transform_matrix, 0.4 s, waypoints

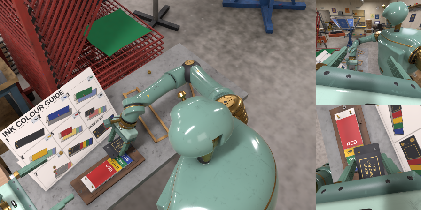R 445 -90 63, 20 43 -88, 91 -41 0, 69. L 387 228 439, -35 -93 -7, -90 36 -23, 110. Base. Camera 8 410 1201, 27 -53 -80, -89 -45 0
right matrix: 0.361 0.912 0.197 0.445 0.806 -0.411 0.426 -0.090 0.469 0.005 -0.883 0.063; gripper: 0.069
left matrix: -0.241 -0.904 -0.352 0.387 0.018 0.359 -0.933 0.228 0.970 -0.232 -0.070 0.439; gripper: 0.110
base: 0.000 0.000 0.000

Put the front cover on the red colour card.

right matrix: 0.317 0.933 0.171 0.447 0.821 -0.360 0.442 0.003 0.474 0.001 -0.880 0.059; gripper: 0.059
left matrix: -0.241 -0.904 -0.352 0.387 0.019 0.358 -0.933 0.229 0.970 -0.232 -0.070 0.439
